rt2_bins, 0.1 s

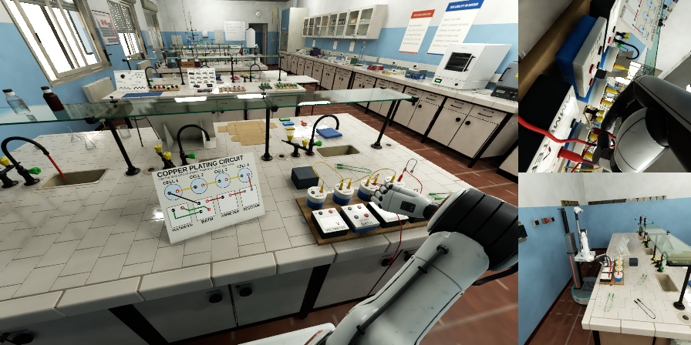R 552 -510 1023, 88 -31 -35, 35 94 5, 0, tips 24 52 155, 26 78 157, 9 64 89, -14 61 80, -31 59 72. Base. Camera 27 138 1599, 80 -15 -58, -18 -98 0

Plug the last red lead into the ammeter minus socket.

0 128 128 126 127 129 128 255 128 128 128 128 128 128 128 128 128 128 128 128 128 128 128 128 128 128
